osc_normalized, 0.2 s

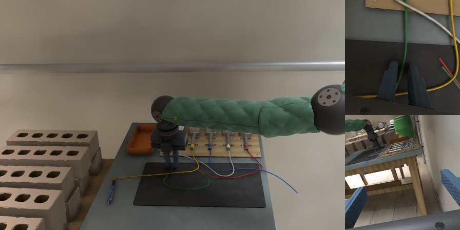R 474 -50 931, 56 83 -7, 83 -56 -3, 110. L 763 806 845, 13 -15 -98, -74 -67 0, 16. Camera -309 1452 1544, 79 -48 -39, -54 -84 -5

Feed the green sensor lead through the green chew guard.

[0.000, 0.001, 0.000, 0.000, 0.000, 0.000, -1.00, -0.012, 0.007, -0.040, 0.007, 0.000, -0.003, 0.71]
